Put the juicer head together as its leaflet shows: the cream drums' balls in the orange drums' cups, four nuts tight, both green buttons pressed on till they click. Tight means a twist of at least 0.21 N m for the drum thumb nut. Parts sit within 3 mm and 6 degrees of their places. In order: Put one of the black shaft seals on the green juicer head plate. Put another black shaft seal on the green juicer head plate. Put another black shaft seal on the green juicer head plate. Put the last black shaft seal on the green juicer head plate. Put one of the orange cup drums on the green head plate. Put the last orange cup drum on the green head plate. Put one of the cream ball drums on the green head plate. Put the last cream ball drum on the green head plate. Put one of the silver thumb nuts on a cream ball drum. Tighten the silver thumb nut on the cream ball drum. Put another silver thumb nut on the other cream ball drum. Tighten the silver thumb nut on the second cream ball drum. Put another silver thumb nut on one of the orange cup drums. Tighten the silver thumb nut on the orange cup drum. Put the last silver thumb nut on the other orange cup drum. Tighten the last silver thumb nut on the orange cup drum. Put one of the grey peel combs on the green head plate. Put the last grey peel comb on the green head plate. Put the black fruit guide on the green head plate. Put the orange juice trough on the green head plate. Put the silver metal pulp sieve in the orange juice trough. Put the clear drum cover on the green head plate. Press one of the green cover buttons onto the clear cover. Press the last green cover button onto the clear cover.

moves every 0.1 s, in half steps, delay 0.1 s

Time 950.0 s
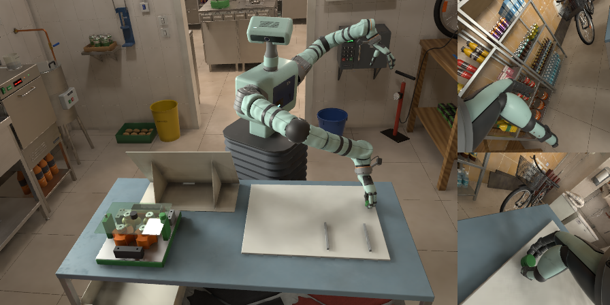C532 R614746533500600500503500400021t513522604i520556605m506556605e547668549 L674670700500600500422500563081t513510603i518411604m503411605e617657768

Ri499500500m499500500
Rt500505499i499498499m500499499
Rt501509498i499496499m500498499
R498492501t500505499i500497499m500498499
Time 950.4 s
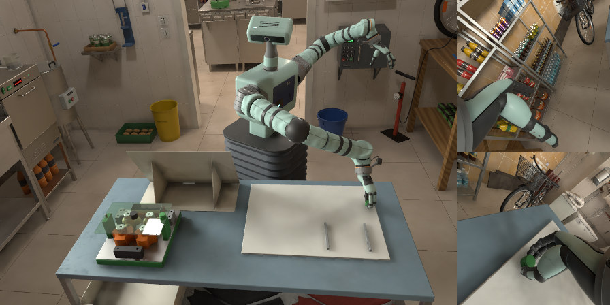C532 R614746533500600500503500400020t513522604i520555605m505555605e547668549 L674670700500600500422500563081t513510603i518411604m503411605e617657768

R498484501t500505499
R496478499t500505499i500496499m500497499
R496476499t501506498
R498476501
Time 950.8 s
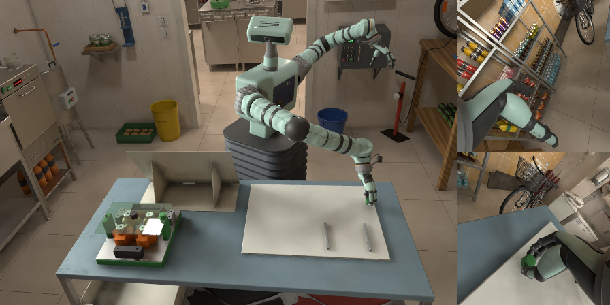C532 R614743533500600500503500400019t512523604i520555605m505554605e546666549 L674670700500600500422500563081t513510603i518411604m503411605e617657768

R497476499t501507498
R496484499i499496499m500497499
hold
Rt501507499
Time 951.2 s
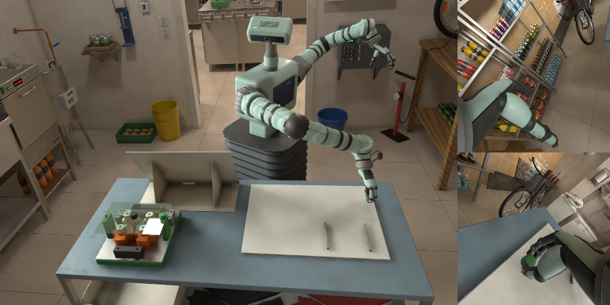C532 R614739533500600500503500400018t513524604i520555605m506554605e546664548 L674670700500600500422500563081t513510603i518411604m503411605e617657768

hold
R498494501t501508499i499495499m499496499
R498476501t501508498
R497456499t501509498
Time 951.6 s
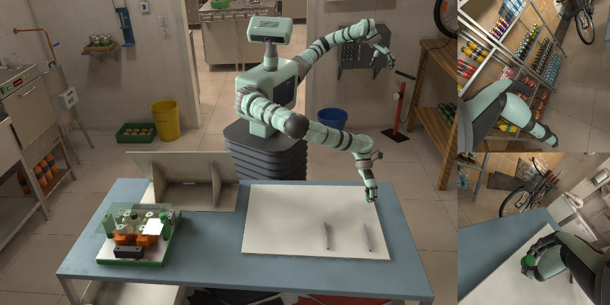C532 R614739533500600500503500400018t513524604i520555605m505554605e546663549 L674670700500600500422500563081t513510603i518411604m503411605e617657768

R497442499
R496436499i500494499
R496440501
R497448499t500509498
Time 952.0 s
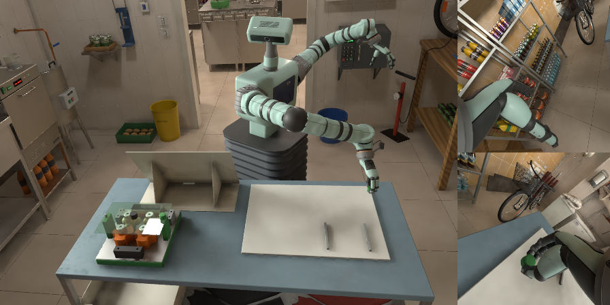C532 R614726533501600500503500400018t513524604i520554605m505554605e544656548 L674670700500600500422500563081t513510603i518411604m503411605e617657768

R497458499t500510497m500496498
R497468499
hold
R498494501
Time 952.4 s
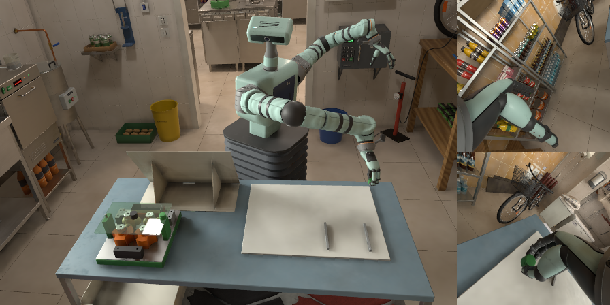C532 R614719533500600500503500400017t512524604i521554605m505554604e543650548 L674670700500600500422500563081t513510603i518411604m503411605e617657768

hold
hold
B499500499
B492498489
B481494472
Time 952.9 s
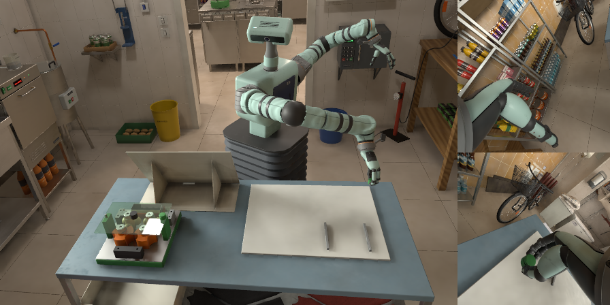C532 R614719533500600500503500400017t512524604i521554605m505554604e543650548 L675670699500600500423500563081t513510603i518411604m503411605e617657768

B470492456
B465491448
B466491450
Rt502509498i498494498m500496499 B473493461
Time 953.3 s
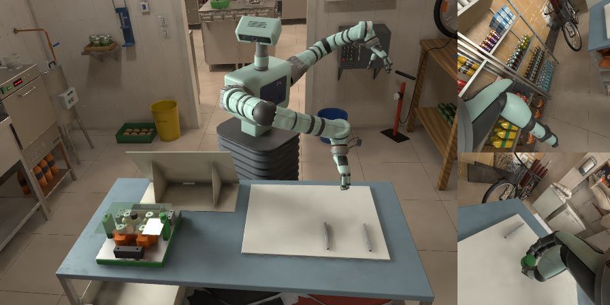C532 R582718529501600500489500401017t512524604i521554606m505554604e517649552 L664669686500600500432501573081t513510603i518411604m503411605e617658763

B486496479
B493495487
B490488477
B483480461
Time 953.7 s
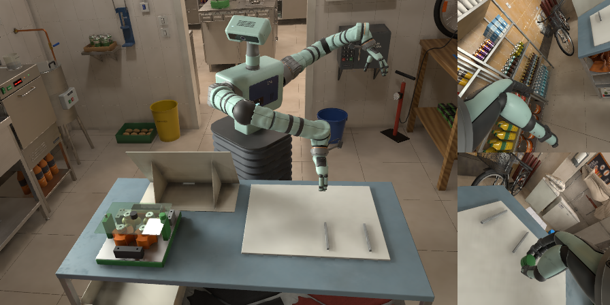C532 R567718529501600499483499401017t513524604i519554605m505553605e501650557 L659669680500600499437501577081t513510603i518411604m503411605e618657758

B477475451
B476475450
B481479458
B489487475
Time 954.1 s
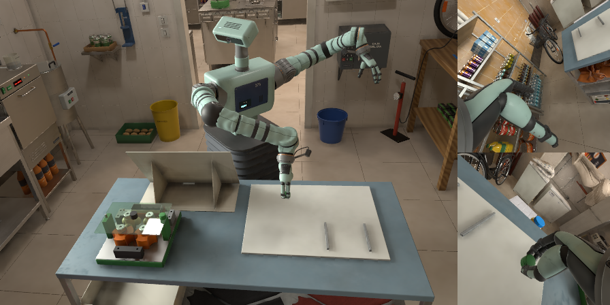C532 R528718522501600500468500405017t513524604i519554605m505553605e471650560 L642668658501600500449501586081t513510603i518411604m503411605e615657744

hold
hold
hold
hold
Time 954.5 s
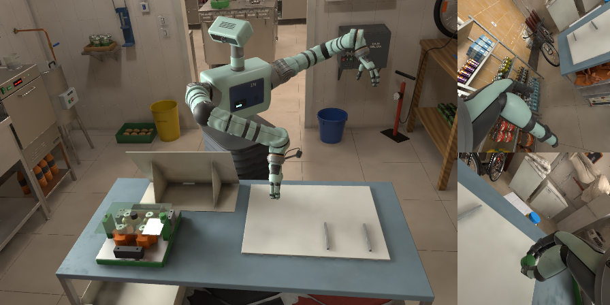C532 R524719522500600500466500406017t513524604i519554605m505553605e463650563 L642670654500600500452500587081t513510603i518411604m503411605e613657739

Rt500510497m501497499
hold
hold
hold
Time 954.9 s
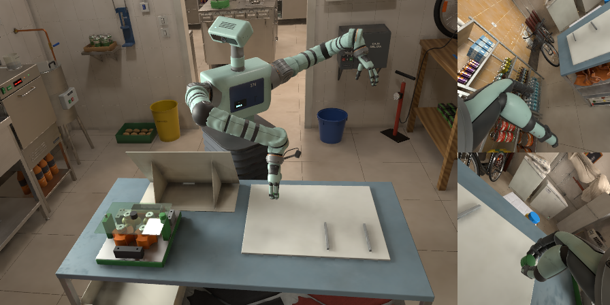C532 R523718522501600499466500406017t513524604i519554605m506553605e462650562 L640669654500600500452501587081t513510603i518411604m503411605e614657739

hold
hold
R476482500500504500500
R449466500500508500500
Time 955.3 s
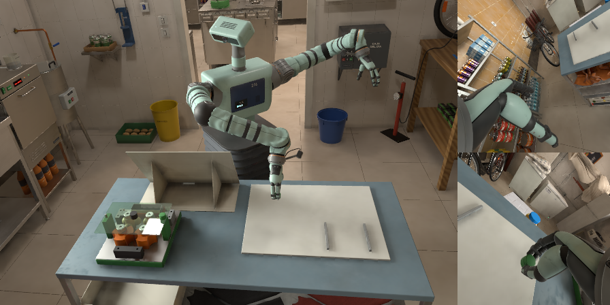C532 R524718522500600500465500406018t512524604i519554605m506553605e463650562 L642670654500600500451500587081t513510603i518411604m503411605e614657739

R424468498500514500500
R404480494500518500500
R394486492500518500500
R390490493501520501500
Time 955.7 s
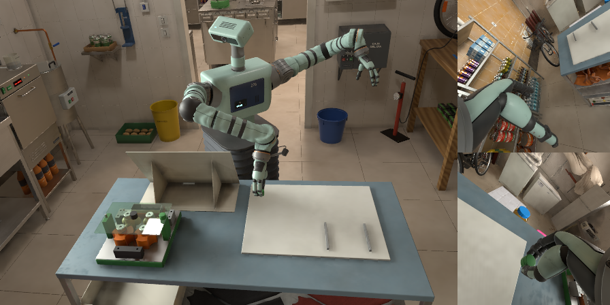C532 R506713521501600499455499410018t512524604i519554605m506553605e451645562 L641670654500600500452500587081t513510603i518411604m503411605e614657739

R388494494501520501500
R386494494501520502500
R386492494501520502500
R387492493500522500500
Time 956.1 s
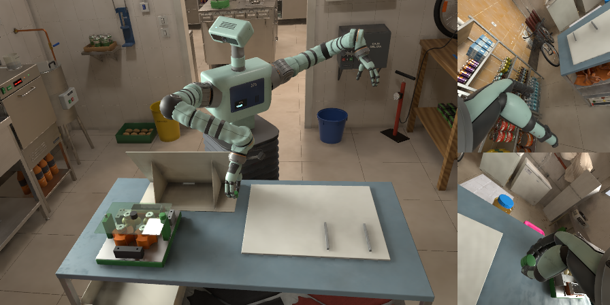C532 R486712519500600499444500417018t512524604i519554605m506553605e433642565 L642670654500600500452500587081t513510603i518411604m503411605e614657739

R387492493500522500500
R388494494501520501500
R391494495501520501500
R391492495501520501500
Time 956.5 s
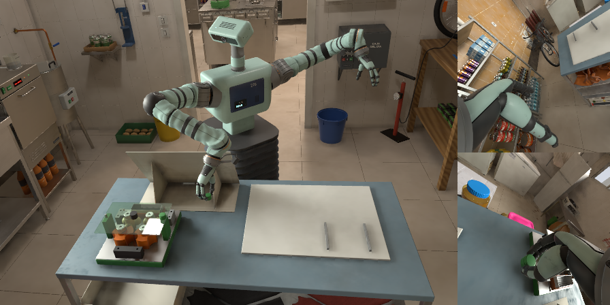C532 R458711517500600500431500428018t512524604i519554605m506553605e417641571 L641670654500600500452500587081t513510603i518411604m503411605e614657739

R388492494500520500500
R388492494500520500500
R390492493499520501500
R390494493500520503500
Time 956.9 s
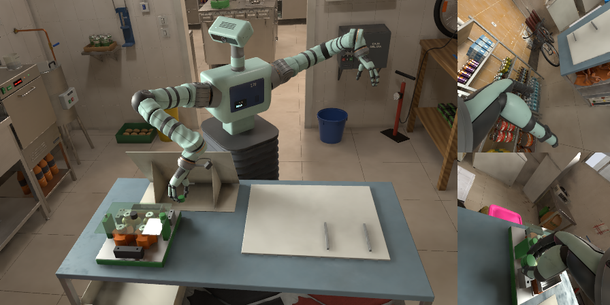C532 R434709515501600500420501439018t512524604i519554605m506553605e404641580 L641670654500600500452500587081t513510603i518411604m503411605e614657739

R391492495501520501500
R391492495500520500500
R390492496499520501500
R390492493499520501500
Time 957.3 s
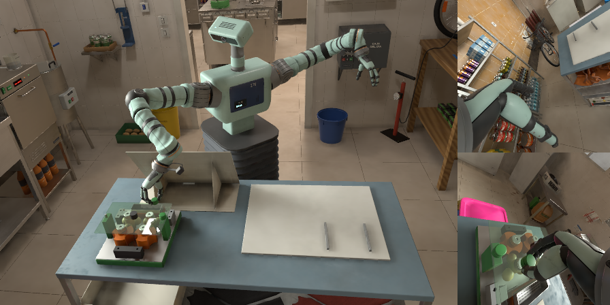C532 R410708513501600500412501452018t512524604i519554605m506553605e396642587 L641670654500600500452500587081t513510603i518411604m503411605e614657739

R391492495499520501500
R391492495499518501500
R394496495500518500500
R403500495500518500500
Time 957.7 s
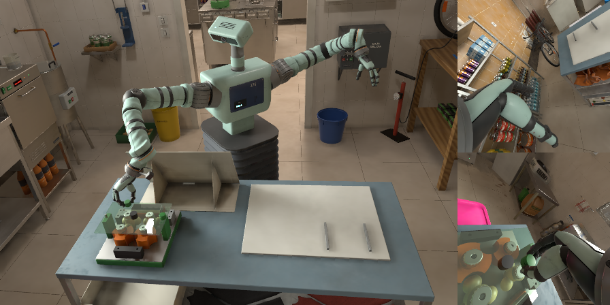C532 R388708512501600500407500464018t512524604i519554605m506553605e392643591 L641670654500600500452500587081t513510603i518411604m503411605e614657739

R417504496500516503500
R434510497500512503500
R456518499499508501500
R476522500499506501500
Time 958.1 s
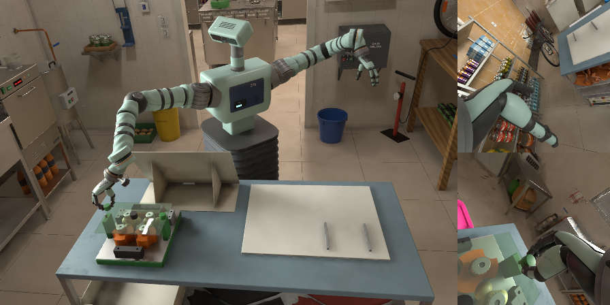C532 R368710511500600501403501476018t512524604i519554605m506553605e393645589 L641670654500600500452500587081t513510603i518411604m503411605e614657739

R490516501
R499506501t502510498m499497499
R500500503
hold
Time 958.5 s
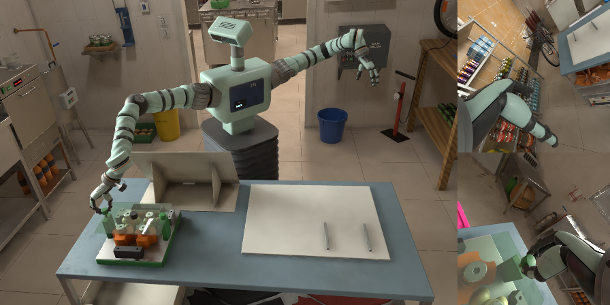C532 R366713510500600500402500478018t513524604i519554605m505553605e394647587 L641670654500600500452500587081t513510603i518411604m503411605e614657739

hold
hold
hold
R501496501
R503496503
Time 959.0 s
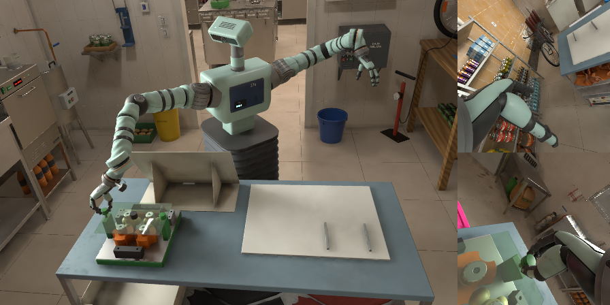C532 R366714510500600500402500478017t513524604i519554605m505553605e394647587 L641670654500600500451500587081t513510603i518411604m503411605e614657739

hold
hold
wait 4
R498498504t500509498i500493498
R497502505
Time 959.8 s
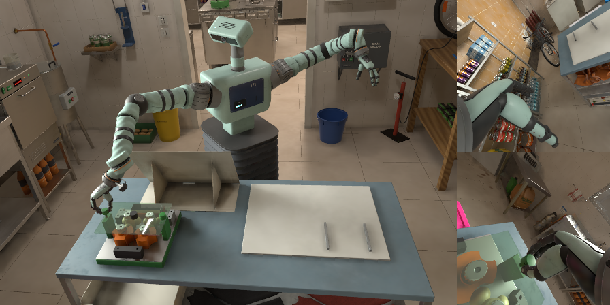C532 R367714510500600500402500478017t513524604i519554605m505553605e394647587 L641670654500600500451500587081t513510603i518411604m503411605e614657739

R496504504
R497502503497500500500
R500502503
R500504503500500500500
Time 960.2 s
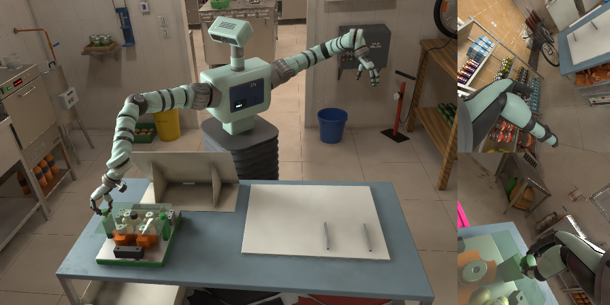C532 R366715510500600500402500478017t512524604i521554605m505553605e394647587 L641670654500600500451500587081t513510603i518411604m503411605e614657739

R500504503
R500506503
R500506503
R500506503
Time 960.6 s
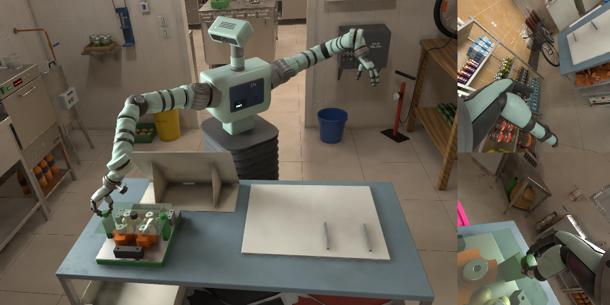C532 R366717511500600500402500478017t512524604i521554605m505554605e394647587 L641670654500600500452500587081t513510603i518411604m503411605e614657739

R500506503
R500506503
hold
hold
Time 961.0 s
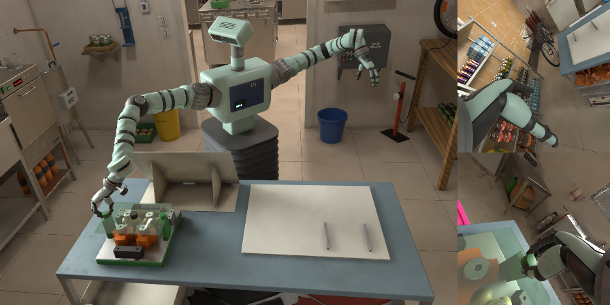C532 R366718511500600499402500478017t512524604i521554605m505554605e394648586 L641670654500600500452500587081t513510603i518411604m503411605e614657739

R499504501
hold
R499498501
hold
Rt502509497i498493498
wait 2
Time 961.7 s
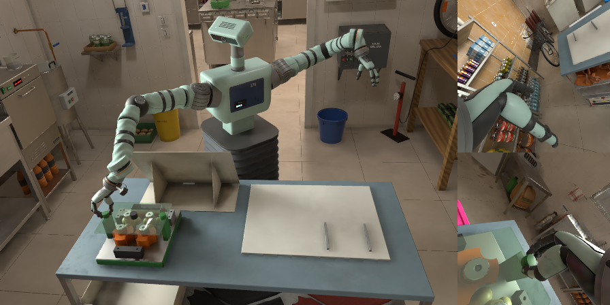C532 R366718511500600500402500478017t512524604i521554605m505554605e395648586 L641670654500600500451500587081t513510603i518411604m503411605e614657739

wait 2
R500498503
Rt502507499i499495499m500498500
Rt500502500i500498500m500499500
R500496503t500499500i500501500m500501500
Rt500499500i500501500m500501500
Rt500498500i500502500m500502500
Rt500498500i500502500m500503500
Rt500494500i500506500m500507500
hold
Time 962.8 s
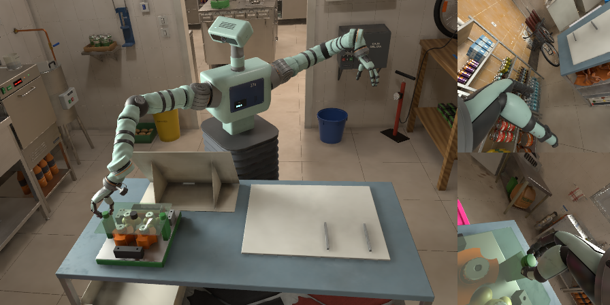C532 R366718511500600500402500478021t512522604i520556606m505556605e394648586 L641670654500600500451500587081t513510603i518411604m503411605e614657739

hold
Rt501498500
R500494503
R501474504
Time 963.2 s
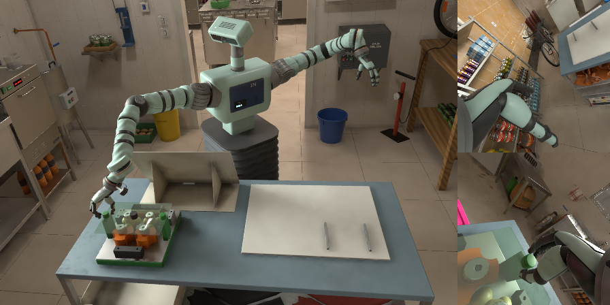C532 R366718511500600500402500478033t512517604i520562606m505562605e394648586 L641670654500600500451500587081t513510603i518411604m503411605e614657739

R505452509t500498500i500503500m501502500
R513434521t500497500m501503500
R523428533
R535438546t500495500i500505500m500505500
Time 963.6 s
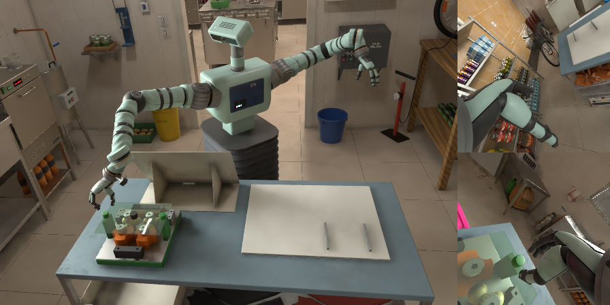C532 R367709512500600499402500478036t513515604i520564606m505564605e392645591 L641669654500600500452500587081t513510603i518411604m503411605e614657739

R539452553
R538466552
R534478545
R528486534
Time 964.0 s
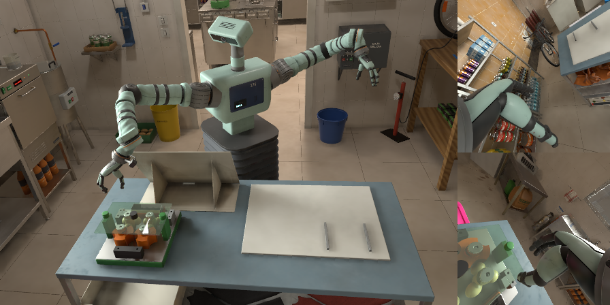C532 R376698524500600499402499478045t513511604i520569606m506568605e386642601 L641670654500600500451500587081t513510603i518411604m503411605e614657739

R520492525
R510496515
hold
R500496503
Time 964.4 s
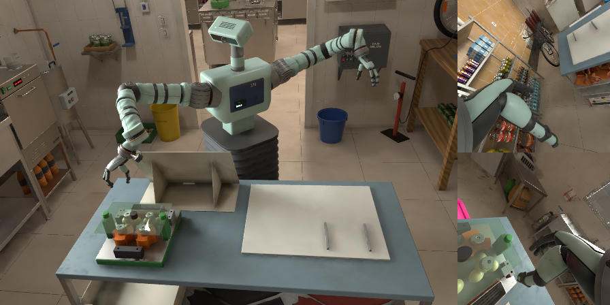C532 R380697528500600499402500478046t512510604i520569606m505568605e384641606 L641670654500600500451500587081t513510603i518411604m503411605e614657739

hold
hold
hold
hold
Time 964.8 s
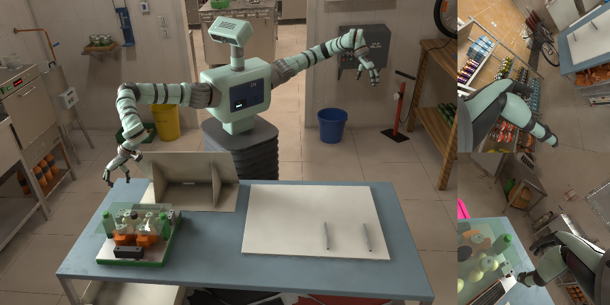C532 R380697529500600500402500478046t512510604i520569606m505568605e384641606 L641670654500600500452500587081t513510603i518411604m503411605e614657739

hold
hold
hold
hold
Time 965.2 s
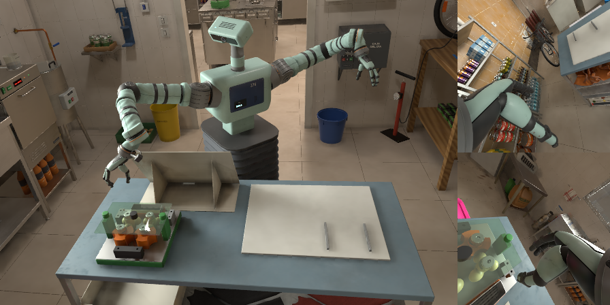C532 R380697529500600500402500478046t512510604i520569606m505568605e384641606 L641670654500600500452500587081t513510603i518411604m503411605e614657739

done
